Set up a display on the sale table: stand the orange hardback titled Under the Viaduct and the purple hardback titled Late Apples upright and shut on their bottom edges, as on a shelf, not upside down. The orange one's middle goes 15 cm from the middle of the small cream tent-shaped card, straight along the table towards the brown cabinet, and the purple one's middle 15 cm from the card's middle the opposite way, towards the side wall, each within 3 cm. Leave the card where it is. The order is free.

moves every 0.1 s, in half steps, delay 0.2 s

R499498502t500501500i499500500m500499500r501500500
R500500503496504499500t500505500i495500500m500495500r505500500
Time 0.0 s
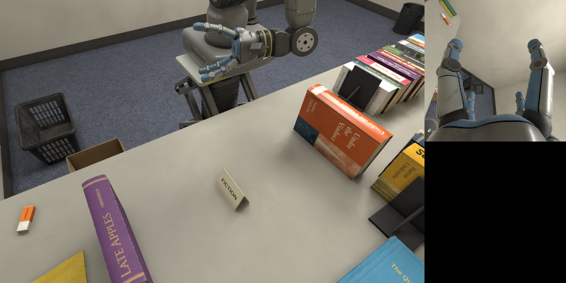C549 R495576383401507487485465592126t500427623i572500623m500572623r428500623e536511417

R506502505488510498500
R512504507483518496500t500505500i496500500m500496500r504500500
R518506510477526496500t500504500i497500500m500497500r503500500
R522508511473532495500t500503501i494500501m500494501r506500501
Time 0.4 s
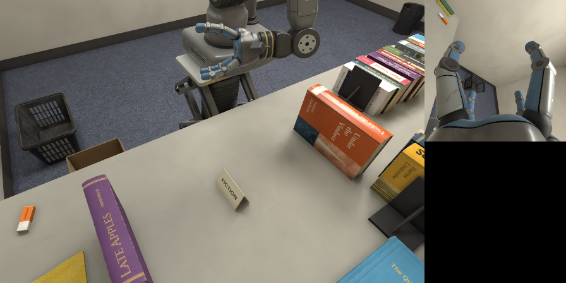C549 R497576384401507491490470595123t500432623i568500624m500568624r432500624e537511417

R528510513467536496500t500513503i478500503m500478503r522500503
R531510516463540495500t500503501i494500501m500493501r506500501
R533510514461540494500t500512501i482500501m500482501r518500501
R534510513461542494500t500494497i511500497m500511497r489500497
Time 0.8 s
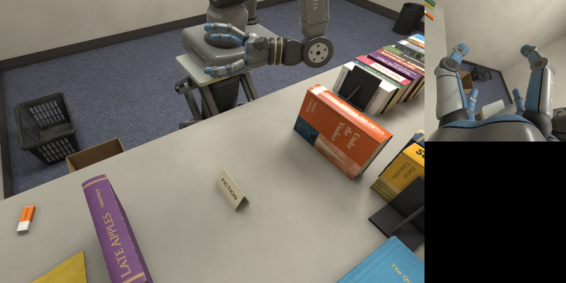C549 R503579387402510515514493599103t500440625i557500625m500557625r443500625e539516413

R535510514463542495500t500494498
R537510512463542495500
R536510509463544495500
R538510508464544496500
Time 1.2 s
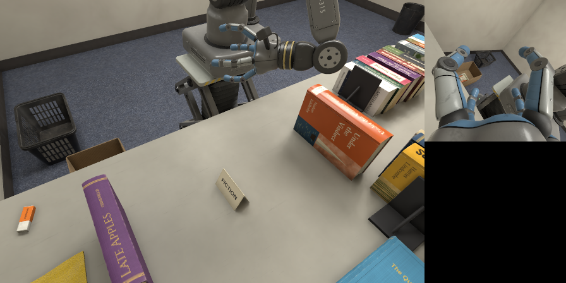C549 R511581390411522540544520588110t500438624i561500624m500560624r439500624e539519409

R539510506464544496500i501500500m500501500r499500500
R540510505463544498500
R541508503463546498500
R543506502466546497500
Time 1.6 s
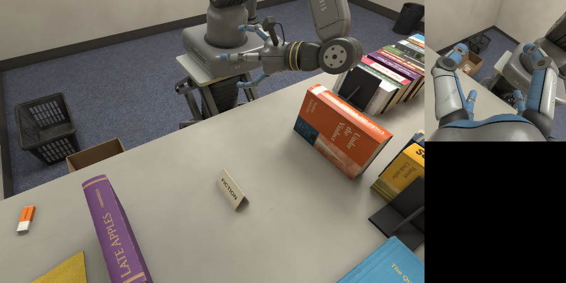C549 R521585392428538558570540560116t500436623i565500623m500565623r435500623e538521407

R543506499466546497500
R544508497466546497500
R548506496467546499500
R548504493467546499500
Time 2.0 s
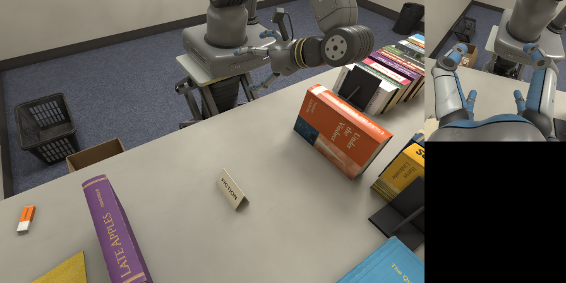C549 R531587392451556567584551520116t500435623i565500623m500565623r435500623e536520407

R549504491467548499500
R550504490470548498500
R551504488470548498500
R554502485470550498500
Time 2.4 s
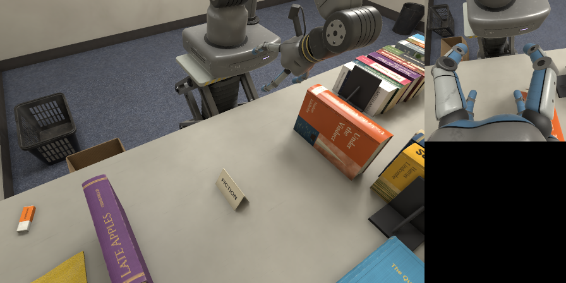C549 R543589390474572564583551476116t500435623i565500623m500565623r435500623e534517409

R554502482470550498500
R554502482470550498500
R557500482472550500500
R555498481473550498500
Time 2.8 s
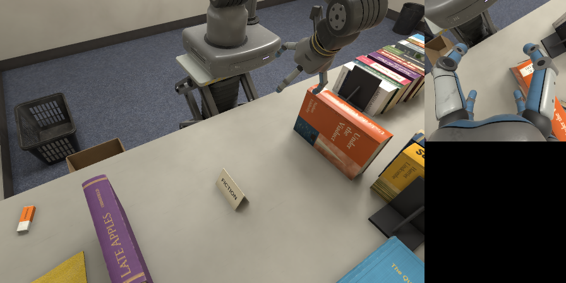C549 R556591385496586552566541437116t500435623i565500623m500565623r435500623e533513412

R556500479473552498500
R554500480474550497500
R554498480474550497500
R549498481477548496500
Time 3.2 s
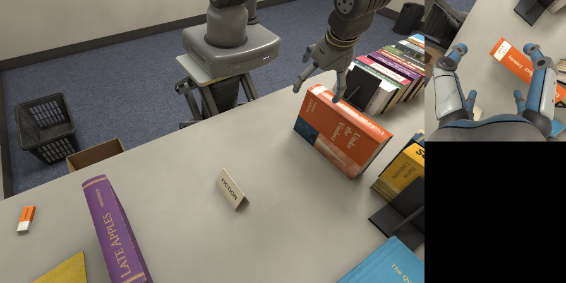C549 R569591380512594531536525410116t500435623i565500623m500565623r435500623e533510417

R545498483478544498500
R540498484481538497500
R533498486484534497500
R526500488484530497500
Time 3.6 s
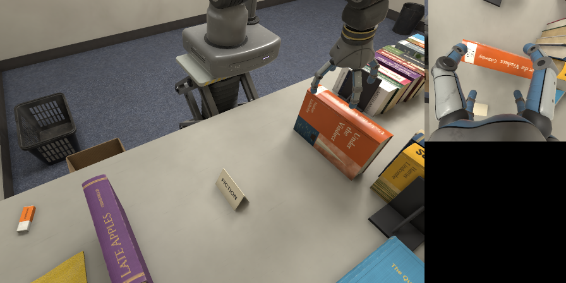C549 R580591375520598508503508400116t500435623i565500623m500565623r435500623e535507422

R522500490487526497500
R519498493490520497500
R515496494493514496500
R508496496494510498500
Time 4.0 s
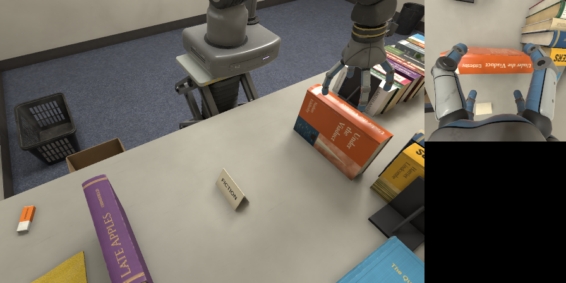C549 R587592371522597494481498402116t500435623i565500623m500565623r435500623e537507424

hold
hold
hold
hold
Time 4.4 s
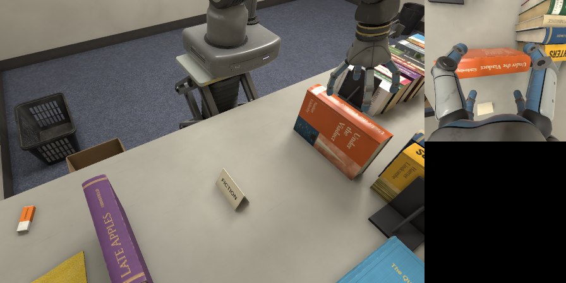C549 R589592370522597489475495403116t500435623i565500623m500565623r435500623e538507425

hold
R495496503
hold
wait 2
R495516496t500505500i495500500m500495500r505500500
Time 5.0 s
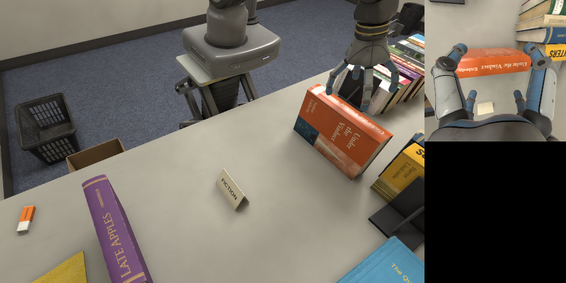C549 R588592371522597489476495403116t500435623i565500623m500565623r435500623e537506425

R492536494
R494550492t500505500i495500500m500495500r505500500
R495560493500498500500i495500500m500495500r505500500
R498560496i495500500m500495500r505500500
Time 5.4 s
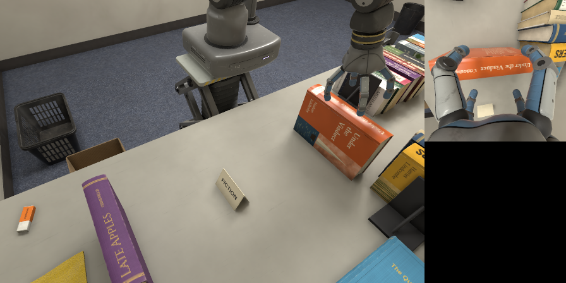C549 R588597370522597489476495403108t500440623i561500623m500561623r439500623e538507424

R501554496t500502500i495500500m500495500r505500500
R503546497t500502500i495500500m500495500r505500500
R501536498t500503500i494500500m500494500r505500500
R500528497t500503500i495500500m500494500r505500500
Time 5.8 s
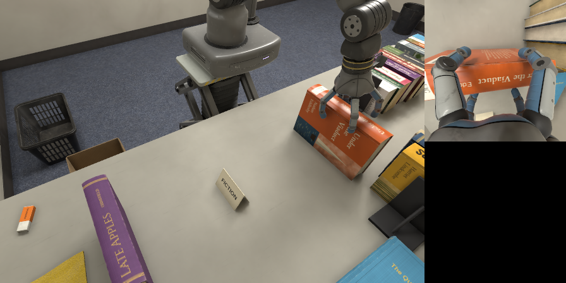C549 R588610368522597490476495403101t500442623i556500623m500556623r444500623e542513418

R498520499t500504500i494500500m500494500r506500500
R498512499t500504500i494500500m500494500r505500500
R499502502t500504500i495500500m500495500r505500500
Rt500504500i495500500m500495500r505500500
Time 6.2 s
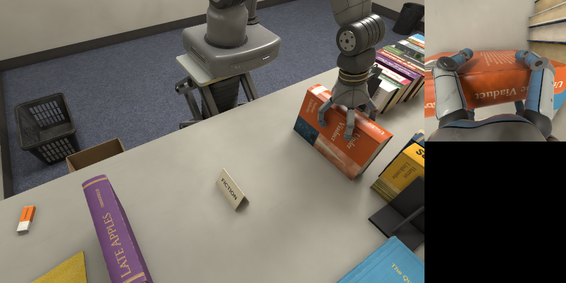C549 R588617368522597490476495403090t500446623i550500623m500549623r450500623e544516416

Rt500504500i495500500m500495500r505500500
Rt500504500i495500500m500495500r505500500
Rt500504500i495500500m500500501r505500500
Rt500504500i499500500m500501500r500500501
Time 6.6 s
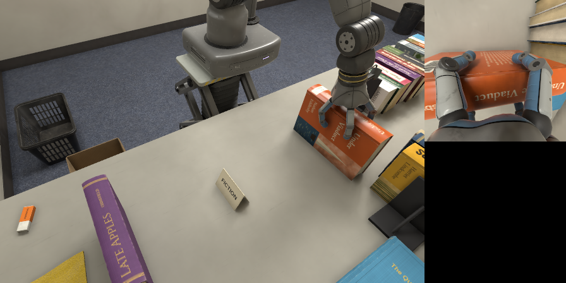C549 R588617368522597489476495403081t500450623i544500623m500545623r455500623e544516415

Rt500505500r499500500
Rt500505500
R497498500t500505500
Rt500501500
Rt500513498i480500497m500480497r520500497
Rt500526493i463500487m500462488r538500488
Rt500535486i452500476m500451477r549500477
hold
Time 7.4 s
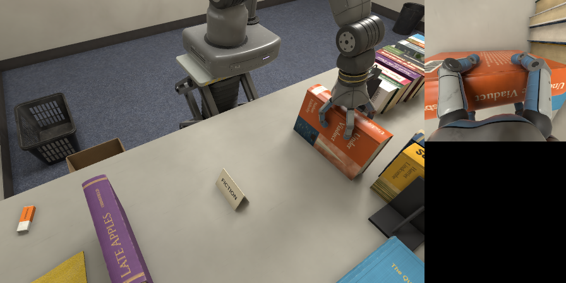C549 R588617368522597489476495403076t500457623i543500623m500546623r455500623e544516415

hold
hold
hold
R500496500
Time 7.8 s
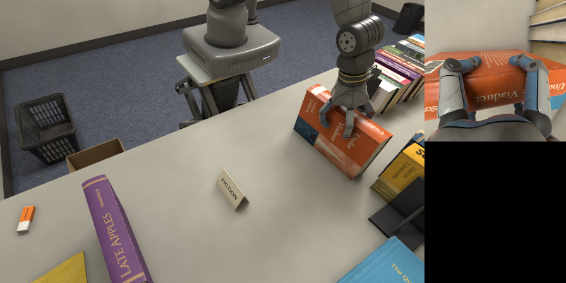C549 R588617368522597489476494403068t500461622i539500623m500542623r458500623e544516415

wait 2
R497478500501500496500
R494462498499498494500
R481454492495494488500
R465450489493492481500
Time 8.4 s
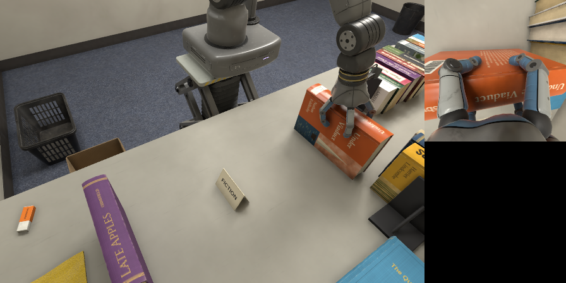C549 R588615368523597489476495403068t500461622i539500623m500542623r458500623e544516416

R455452486492490478500
R454456483490490478500
R454462483487490478500
R455464486487492478500
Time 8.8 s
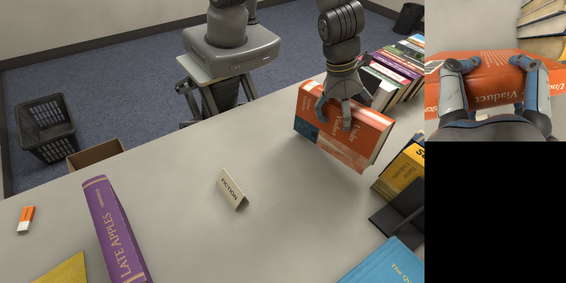C549 R582607365536592485481491402067t500461622i539500623m500542623r458500623e536510418

R453468487485492477500
R452470489484492479500
R452472489481492476500
R452474492479492475500
